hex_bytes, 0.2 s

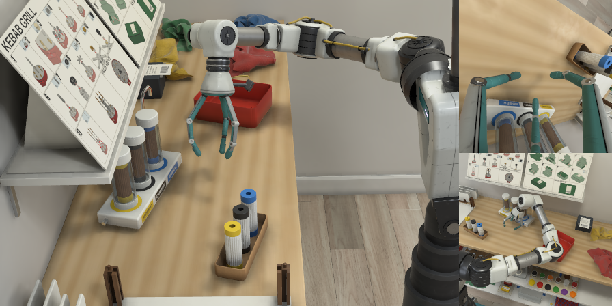R -80 942 1459, -7 91 -42, -31 -42 -85, 74, tips 0 -43 200, 38 22 200, -38 22 200. Base. Camera 1042, -3 54 84, 100 5 0

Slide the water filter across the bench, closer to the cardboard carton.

7FAA008FB940764701936800800800800800800800800800800800800
